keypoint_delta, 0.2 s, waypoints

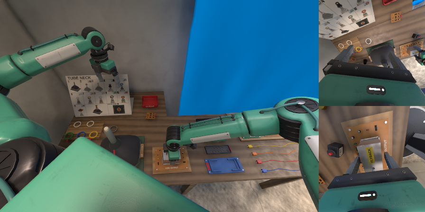R 65 661 251, 0 100 1, 6 1 -100, 74. L -261 376 521, 0 100 0, 89 0 -46, 110. Base. Camera 727, 0 73 68, 100 0 0

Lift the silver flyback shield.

R501500500501500460497499540 L500500500500500500500500500 B500500500
